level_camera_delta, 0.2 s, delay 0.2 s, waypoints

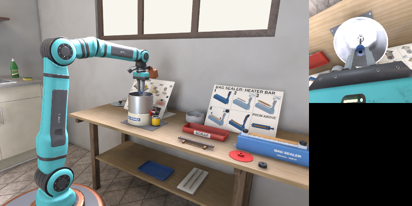R -87 242 1351, 0 100 0, -75 0 66, 27. Base. Camera 470, 1 24 97, 100 -2 0

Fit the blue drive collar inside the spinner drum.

R500528501500500500474 B501500500
